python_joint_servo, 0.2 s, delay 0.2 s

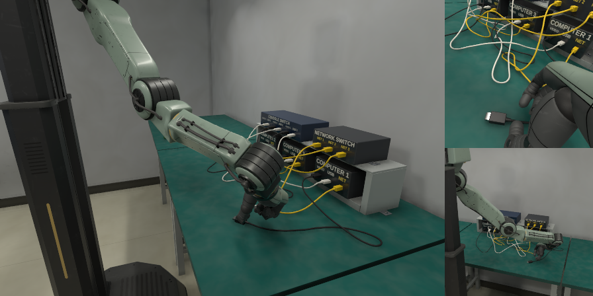R joints 61 38 41 37 -99 -80, 425 -385 835, -21 35 -91, 89 45 -4, 14, tips 22 33 129, 23 80 130, 8 52 89, -13 49 80. Torso joints 720. Base. Camera 181 -923 1211, 28 91 -30, 95 -30 -2
arm.servo_j([1.073, 0.671, 0.714, 0.637, -1.734, -1.394])
arm.gripper.move(0.014)
arm.move_thumb(0.022, 0.033, 0.129)
arm.move_index(0.023, 0.080, 0.130)
arm.move_middle(0.008, 0.052, 0.089)
arm.move_ring(-0.013, 0.049, 0.080)
torso.move(0.720)
base.move(0.000, 0.000, 0.000)

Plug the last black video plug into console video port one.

arm.servo_j([1.054, 0.627, 0.768, 0.608, -1.759, -1.474])
arm.move_thumb(0.022, 0.033, 0.128)
arm.move_middle(0.008, 0.053, 0.089)
